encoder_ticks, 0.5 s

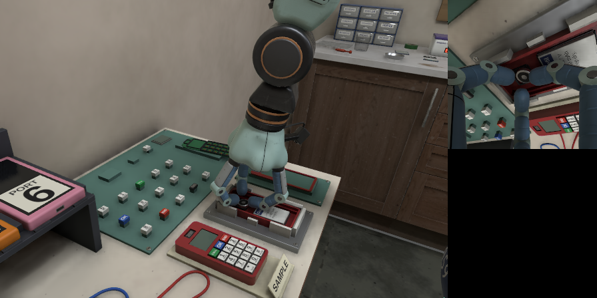R joints -1 27 130 -6 7 -110, 382 2 17, 14 -1 -99, -45 89 -7, 19, tips 0 -18 132, 15 8 132, -15 8 132. Torso joints 280. Base. Camera 252 431 345, 33 -82 -46, -92 -40 6
2039,2351,3532,1974,2129,799,19,0,-18,132,15,8,132,-15,8,132,280,0,0,2048

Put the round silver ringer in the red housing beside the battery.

2044,2339,3484,2022,2189,750,19,0,-18,132,15,8,132,-16,9,132,280,0,0,2048
